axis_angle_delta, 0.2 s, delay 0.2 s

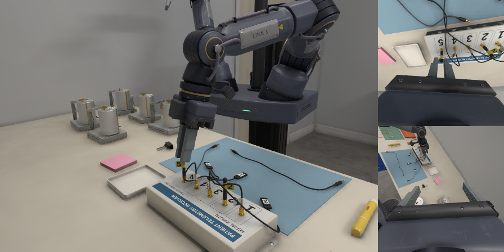R 388 -204 471, 68 43 -59, 71 -58 40, 110. L 692 192 106, 24 -10 -97, 38 92 0, 14. Camera 1085 553 346, -72 -62 -32, -65 76 -4

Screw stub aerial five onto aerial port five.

right position: 0.0 0.0 0.0
left position: 0.0 0.0 0.0; rotation: 0.00 0.00 1.00 55.7
